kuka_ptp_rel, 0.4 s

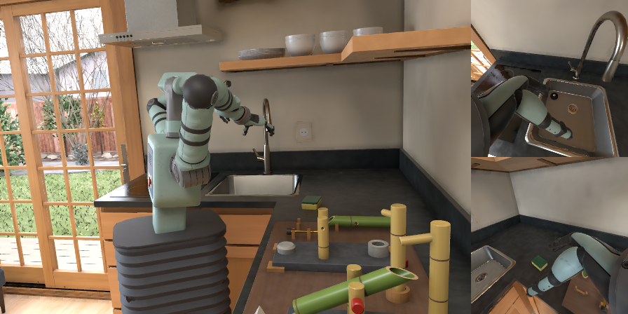R joints 11 139 43 142 -92 44 -59, 321 -71 342, 21 69 -69, 96 -30 -1, 81, tips 13 -8 104, 18 86 105, 3 87 105. L joints 59 125 -18 123 -119 118 -78, 352 419 359, 60 -18 -78, 12 -94 31, 81, tips 13 8 104, 18 -86 105, 3 -87 105. Torso joints 268. Base. Camera -152 -1497 538, 26 95 -18, 96 -27 -6

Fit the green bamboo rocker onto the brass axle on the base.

R: PTP_REL {A1 6.94, A2 -18.17, A3 -8.35, A4 -4.14, A5 1.55, A6 25.81, A7 -19.89}
R: GRIP(54.5)
R: SET_thumb({thumb_x 0.2, thumb_y 8.1, thumb_z 0.3})
R: SET_index({index_x -0.2, index_y -11.0, index_z 0.1})
R: SET_middle({middle_x 0.0, middle_y -8.5, middle_z 0.0})
L: PTP_REL {A1 1.57, A2 -6.05, A3 -0.86, A4 6.62, A5 -3.69, A6 -4.10, A7 8.56}
L: GRIP(47.7)
L: SET_thumb({thumb_x 0.2, thumb_y -15.1, thumb_z 0.3})
L: SET_index({index_x -0.2, index_y 12.0, index_z 0.1})
L: SET_middle({middle_x 0.1, middle_y 15.5, middle_z 0.0})
SET_torso({t1 -1.1})
